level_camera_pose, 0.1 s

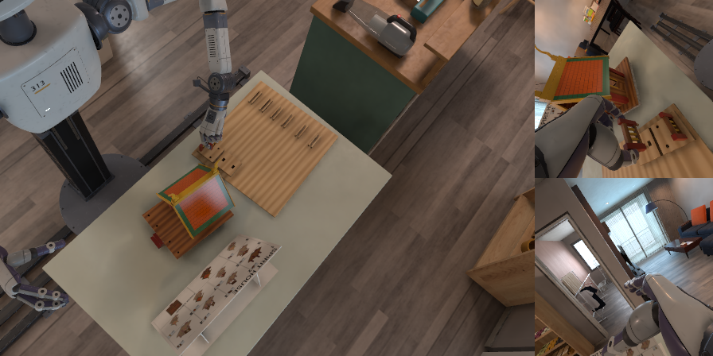R -297 962 160, 94 30 18, 23 -14 -96, 96, tips 15 -12 123, 21 106 124, 4 106 125, -13 107 122, -28 104 102. L 0 1443 716, 27 95 -17, 53 0 85, 34, tips 15 -13 125, 15 -80 125, 7 -44 63, -10 -42 56, -22 -41 51. Base. Camera 1581, 12 92 37, 99 -13 0
R426741290594530518523486404096t500500500i500500500m500500500r500500500l500500500 L500861429527595483553500585034t500500500i500500500m500500500r500500500l500500500 B500500500

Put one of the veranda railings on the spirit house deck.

L497851427527595486545500589019t501482498i502518497r500499500
